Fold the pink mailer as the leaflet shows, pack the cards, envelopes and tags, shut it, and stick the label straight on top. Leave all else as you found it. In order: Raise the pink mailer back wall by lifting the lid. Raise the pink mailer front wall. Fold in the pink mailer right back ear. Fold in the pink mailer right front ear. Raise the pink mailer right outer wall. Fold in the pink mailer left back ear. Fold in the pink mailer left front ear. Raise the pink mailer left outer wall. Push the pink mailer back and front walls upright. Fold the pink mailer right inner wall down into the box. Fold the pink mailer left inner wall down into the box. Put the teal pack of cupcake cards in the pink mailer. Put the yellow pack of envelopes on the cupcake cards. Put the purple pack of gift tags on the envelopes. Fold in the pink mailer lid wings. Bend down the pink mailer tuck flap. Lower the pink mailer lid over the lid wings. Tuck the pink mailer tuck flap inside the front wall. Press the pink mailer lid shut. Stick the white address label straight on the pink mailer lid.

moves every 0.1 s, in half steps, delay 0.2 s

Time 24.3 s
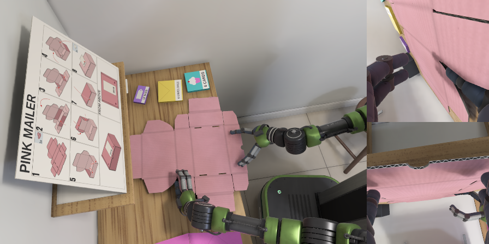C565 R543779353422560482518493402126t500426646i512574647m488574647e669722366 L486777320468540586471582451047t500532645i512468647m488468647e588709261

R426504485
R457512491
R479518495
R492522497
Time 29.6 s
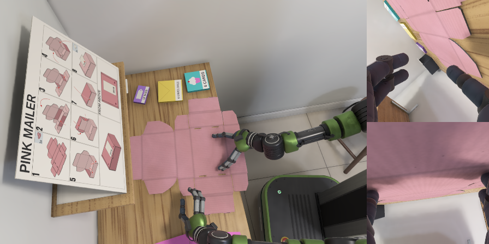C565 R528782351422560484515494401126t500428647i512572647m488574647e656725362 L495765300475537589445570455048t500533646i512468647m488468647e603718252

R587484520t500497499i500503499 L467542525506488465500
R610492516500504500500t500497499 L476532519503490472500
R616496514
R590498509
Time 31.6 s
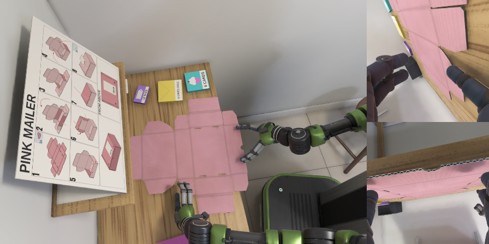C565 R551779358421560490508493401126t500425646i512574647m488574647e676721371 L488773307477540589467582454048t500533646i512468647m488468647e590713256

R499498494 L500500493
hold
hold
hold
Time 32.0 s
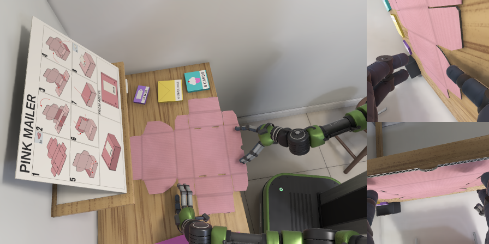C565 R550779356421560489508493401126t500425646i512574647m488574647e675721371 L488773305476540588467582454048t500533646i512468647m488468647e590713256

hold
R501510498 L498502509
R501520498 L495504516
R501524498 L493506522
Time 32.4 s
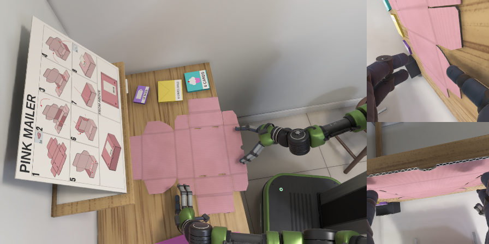C565 R550779356421560489509493401126t500425646i512574647m488574647e675721371 L488773305476540588467582454048t500533646i512468647m488468647e590713256

R500522500 L494506525
R500518500 L496504519
R502516501
R503516500
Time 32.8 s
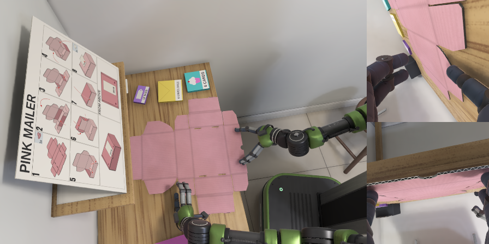C565 R550782356421560489509493401126t500425646i512574647m488574647e674722370 L487774308476540588467582454048t500533646i512468647m488468647e588712257

R503516500
hold
hold
R503504500 L502498501
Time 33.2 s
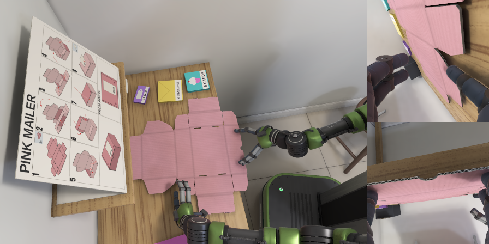C565 R550784356421560489509493401126t500425645i512574647m488574647e673722370 L486775309476540588467582454048t500533646i512468647m488468647e587712257

Rt500499500
hold
hold
L498504516
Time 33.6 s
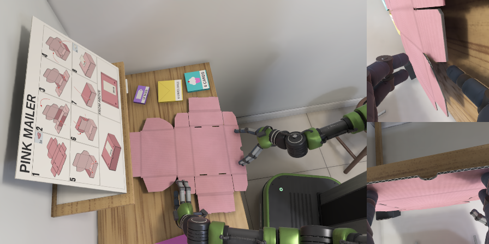C565 R550785356421560489508493401126t500425645i512574647m488574647e673722370 L486774309476540588467582454048t500533646i512468647m488468647e587712258

L493510532
L489512549
L490510557
L493506560
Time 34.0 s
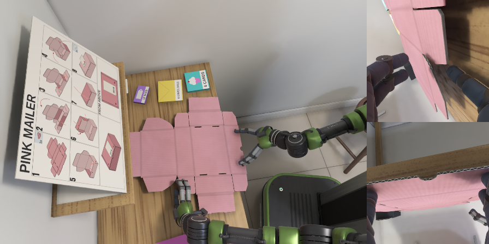C565 R550785356421560489509493401126t500424646i512574647m488574647e673722370 L486775312476540588467582454048t500533646i512468647m488468647e585710259

Rt500501500 L495502561
L498500560
L496498556
L498498543
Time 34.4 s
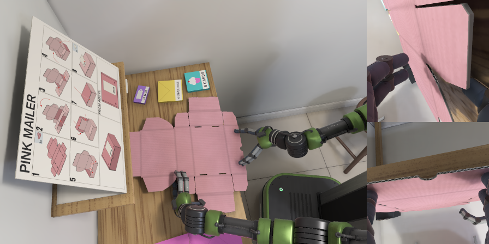C565 R550785356421560489508493401126t500425646i512574647m488574647e673722370 L484777321476540588467582454048t500533646i512468647m488468647e582707264

hold
hold
hold
hold
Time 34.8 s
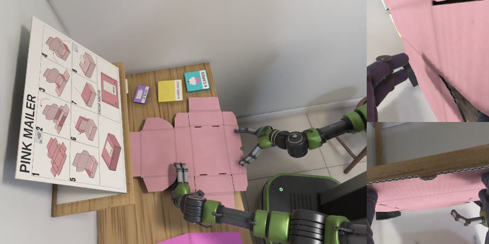C565 R550785356421560489508493401126t500425645i512574646m488574647e673722370 L484777327476540588467582454048t500533646i512468647m488468647e580705266

hold
R502492501
R500484500
R498474499
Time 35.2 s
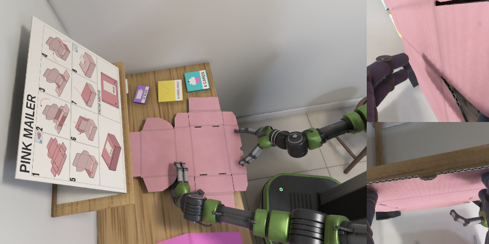C565 R550785356421560489508493401126t500425645i512574646m488574647e673722370 L484777328476540588467582454048t500533646i512468647m488468647e580705266

R491470498
R468472496
R440476493
R411482489
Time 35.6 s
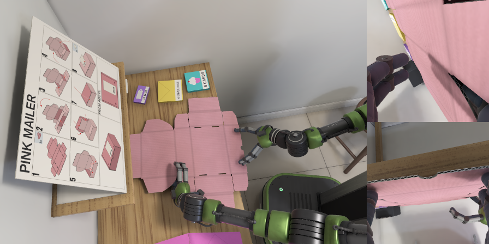C565 R549781356421560489509493401126t500425645i512574647m488574647e673722370 L484777328476540588467582454049t500533646i512468647m488468647e580705266

R394486489
R400494491
R417502491 Lt500500499
R446512495
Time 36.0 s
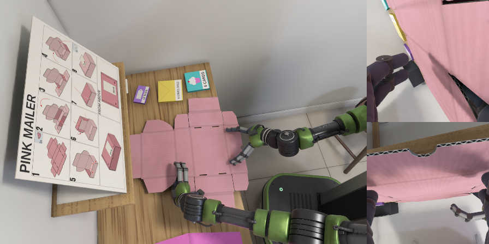C565 R536779355421560489509493401126t500425645i512574647m488574647e661725365 L484777328476540588467582454049t500533646i512468647m488468647e580705266

R472518497
R491524498
R498524499 L504496498499502502500
R501520498 L508484499498508513500
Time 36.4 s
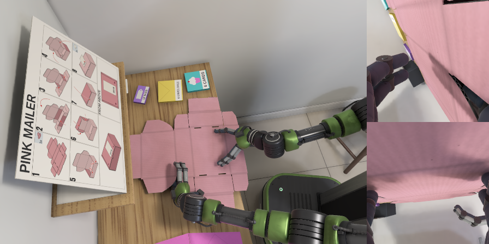C565 R527781354421560489509493401126t500425645i512574646m488574647e655726363 L484777328476540588467582454049t500533645i512468647m488468647e580705266

L516472499497516525500
L524462498495522534500
L528458499496526539500t500497501
L534458498495526541500
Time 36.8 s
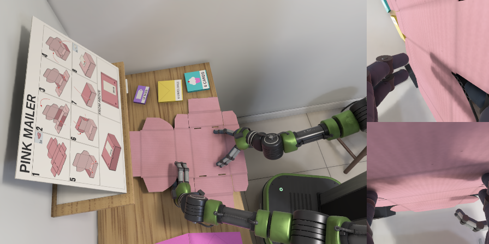C565 R527782354420559490509494401126t500424645i512574646m488574647e654726363 L485775328478540589460579455051t500535645i512468647m488468647e584708265

L537460497496526542500t500495500
L541464498497526540500
Rt500501501 L546468499497526540500t500494499
L550472500496526542500t500493499
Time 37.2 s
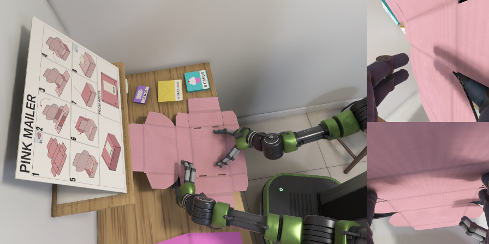C565 R527782354420559490509494401126t500424645i512574646m488574647e654726363 L490768327482537591438567460052t500536646i512468647m488468647e593714262

Ri500499501 L556476499498524543500
L562484501497518545500t500493499
L569494501498512546500t500493499
Ri500499500 L573506502496508546500
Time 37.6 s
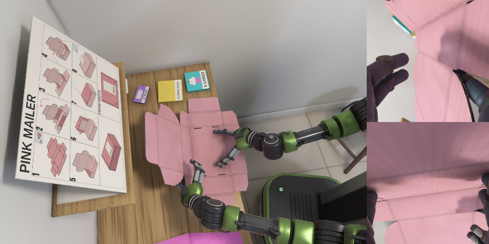C565 R527782354420559490508494401126t500424646i512574647m488574647e654726363 L498764327487535593420551469050t500535646i512468647m488468647e603719260

Rt500502500 L573516499495506544500
L568526498496504539500
L562532496495504534500t500494499
Ri500498501 L555536493494504528500
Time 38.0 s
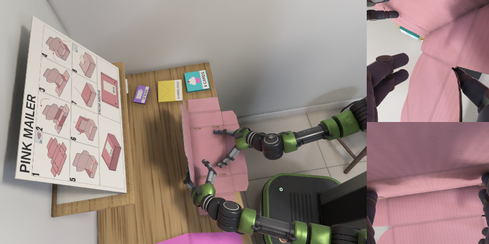C565 R527782354420560490509494401126t500425645i512575646m488574647e654726363 L508765327483533593409530473048t500533646i512468647m488468647e616724257

L546538492493504522500t500497499
Rt500502501i500497501 L538536493494506515500
L528530496494504511500t500499499
L504508501500500497500t500500499
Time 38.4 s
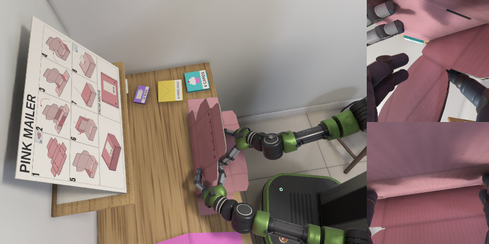C565 R527782354420560490509494401126t500425645i512575646m488574647e654726363 L515769326480533592404514474045t500530645i512468647m488468647e623725255

Rt500502502i500497501 L478482503503496485500
L451464506509494472500t500501500
L432456504507492463500t500502501
Ri500497502 L425464504507492458500
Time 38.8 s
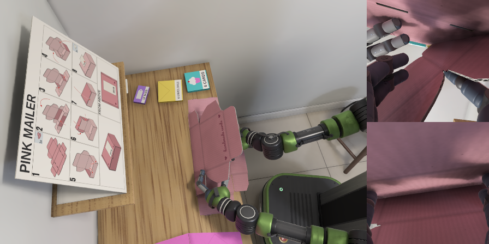C565 R527782354420559490509494401126t500424645i512575646m488574647e654726363 L516770326481533592405515474046t500530644i512468647m488468647e622725256

Rt500503501 L424472501506490455500
L427484501504488454500
Ri500496501 L431494499504488454500t500500499
L436504500503484455500t500500499
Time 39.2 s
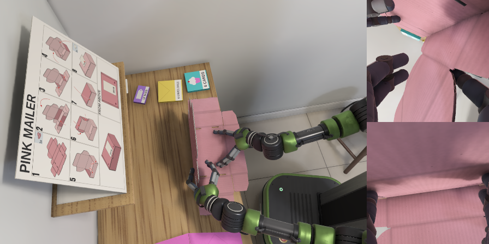C565 R527782354420560490509494401126t500425646i512575647m488574647e654726363 L505765327484533593411536472048t500533645i512468647m488468647e609722259

L441512496502482457500t500501500
L449514485503480460500t500500501
L461510469502480464500
Rt500503500 L477500441500486473500
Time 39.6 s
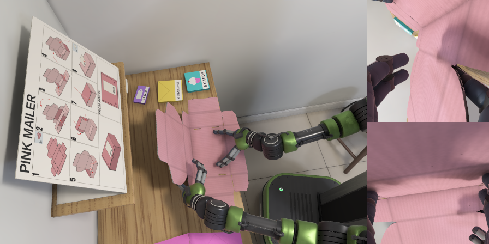C565 R527782354420560490509494401126t500424646i512575646m488574647e654726363 L495765327485535592425557466049t500533645i512468647m488468647e597717261

Ri500495502 L493486418
L503478398499496494500
L512474397
L509480420
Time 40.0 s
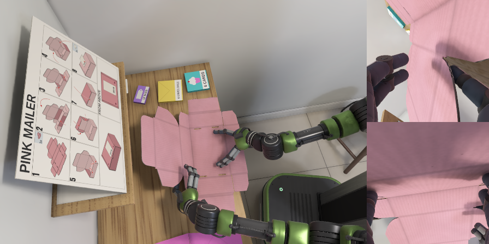C565 R527782354420560490509494401126t500425645i512575646m488574647e654726363 L491765318483537591436567461048t500533646i512468647m488468647e596716258

Rt500503502i500494503
Rt500504502 L503494482
hold
Rt500504502
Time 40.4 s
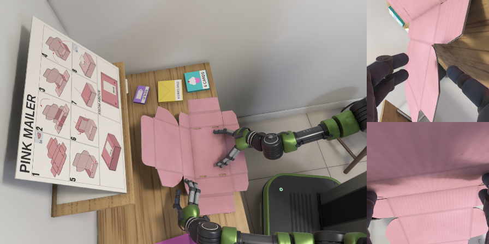C565 R527782354420560489509494401126t500424645i512575646m488574647e654726363 L492762306482537591436566461048t500533646i512468647m488468647e598718255

hold
Ri500494502
Rt500504502
hold
Ri500494502
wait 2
R509496502497498498500i500493502 L505500504494496495500t500508500i500492500m500492500
R518484503t500505502 L511500506486494492500t500517500i500484500m500484500
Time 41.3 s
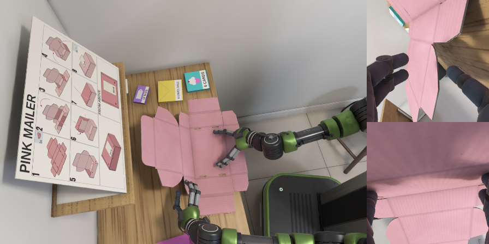C565 R527782354420560490509494401126t500424645i512574647m488574647e654726363 L492762306482537591436566461048t500533646i512468647m488468647e598718255

R541478505 L514498505480490490500t500524500i500476500m500476500
R567474510i500498501 L515496503478486489500t500527500i500473500m500473500
R594480510t500498499i500504499 L515496503476484489500t500528499i500473499m500473499
R612488513t500496499i500505499 L513496502476484489500t500519500i500483500m500483500
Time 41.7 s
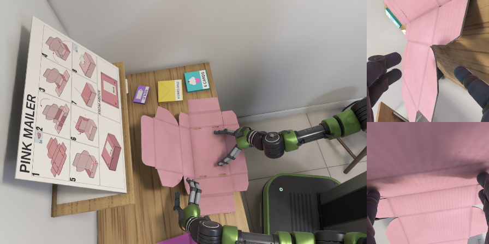C565 R530781354421560488510493401126t500429647i512568648m488574647e659725364 L493763306481544588440566454084t500551646i512450647m488450647e600719256

R620494512t500496498i500505498 L509496502477484491500t500511499i500488499m500488499
R623500512503500500500t500498499 L506498502478484489500
R621506495508498496500 L505500504478482489500
R610520479514496491500 L505500504478484489500
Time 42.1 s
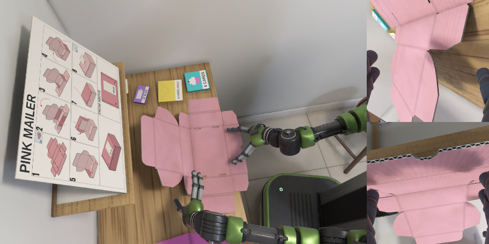C565 R546779356421560488509493401126t500425646i512573647m488574647e674722370 L495763307477555580448562441126t500574646i512427647m488427647e602719258

R566552472520492493500 L506500505478484489500
R519580474522490497500 L505502506477484488500
R493574482517490500500 L504502508477484488500
R488548489 L504502508476486489500
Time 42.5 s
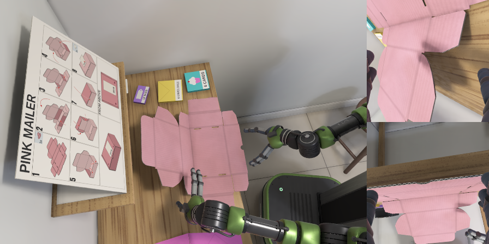C565 R561783353424564491512500401126t500425646i512574646m488574647e678719377 L495763307474566571457558430126t500575645i512426647m488426647e601719260

L507504508476486489500
R500506497 L510504507476486489500
L511502508476486489500
L511502508477484491500
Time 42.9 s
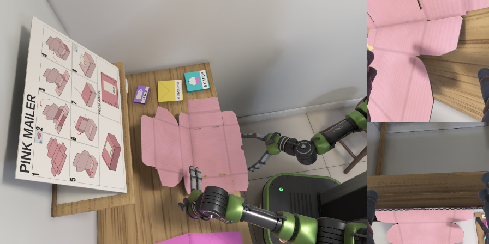C565 R560791352424564492515506401126t500425646i512574646m488574647e674721376 L496764308473576559467551420126t500575645i512426647m488426647e599717263

L511504508477484491500
L513508510477484491500
L514508511477484491500
L516510512477484491500
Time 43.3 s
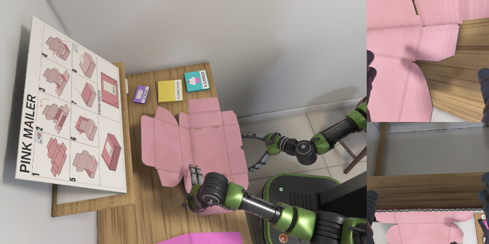C565 R560791352424564492515506401126t500425646i512574646m488574647e674721376 L497765309472584547476542412126t500575645i512426647m488426647e597716267

L519512514477482491500
L523514517477482491500
L526518519479482492500
L529522521479482492500
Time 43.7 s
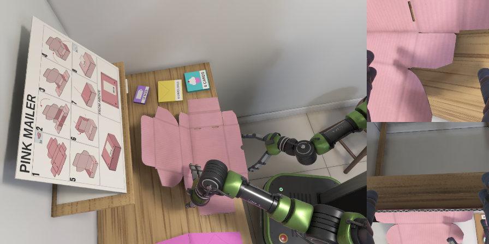C565 R560791352424564492515506401126t500425646i512574646m488574647e674721376 L499767311473590534486532406126t500575645i512426647m488426647e595714272

L532524524479482492500
L537526525477482491500
L539526524477482491500
L541526525477484491500
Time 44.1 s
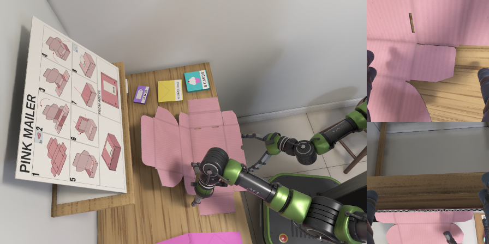C565 R560791352424564492515506401126t500425646i512574646m488574647e674721376 L504771314474594521496521402126t500575645i512426647m488426647e593711277

L545528526476484492500
L545526523478486493500
L535528516484490495500
L521530508491494496500
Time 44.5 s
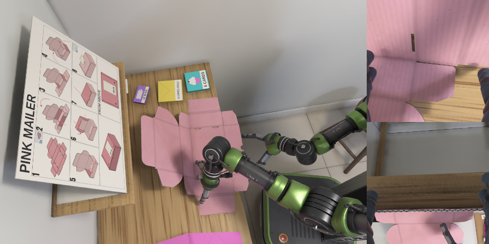C565 R560791352424564492515506401126t500425646i512574646m488574647e674721376 L510775318478597507506508401126t500575645i512426647m488426647e592708283

L510532503
R500502497 L506534499498498499500
R490514497 L503532500
R475528497 L503530500
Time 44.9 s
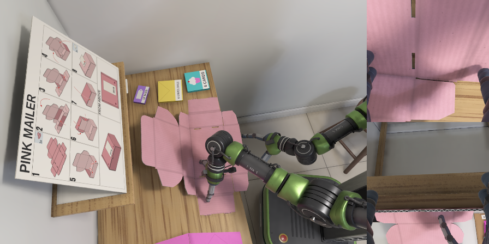C565 R560791352424564492515505401126t500425646i512574646m488574647e674721376 L513780319479598500510502400126t500575645i512426647m488426647e591706286

R459528495 L503522500
R448520494 Li500501500
R458510493
R472504497
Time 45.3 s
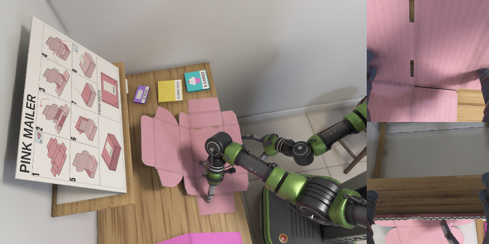C565 R556795351424564492515506401126t500425646i512574646m488574647e669722372 L513783319479598500510502401126t500576645i512426646m488426647e590705287

hold
Lt500498501i500501501
L504516495
Lt500497502
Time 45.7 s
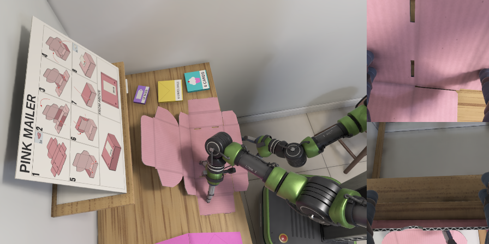C565 R551796351424564492515506401126t500425646i512574646m488574647e667723371 L513783319479598500510502401126t500577645i512426646m488426647e590705287

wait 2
R498500499
Lt500497501
hold
R498500499 Lt500496501
Li500502501
hold
Lt500496502
Li500503501
